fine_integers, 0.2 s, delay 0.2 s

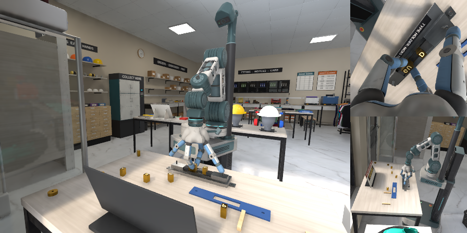R 294 253 48, 1 1 -100, 97 23 1, 16, tips 0 -17 156, 114 0 147, 0 18 156, -122 0 139. Base. Camera 765 706 324, -62 -77 -12, -78 63 1
29412,25282,4822,-19544,-24596,-127,1570,0,-1665,15624,11384,0,14682,0,1805,15627,-12248,0,13885,0,0,0

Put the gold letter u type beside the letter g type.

29701,25264,4698,-19546,-24595,-123,111,0,-1166,15409,11380,0,14733,0,824,15155,-12255,0,13877,-5,0,3
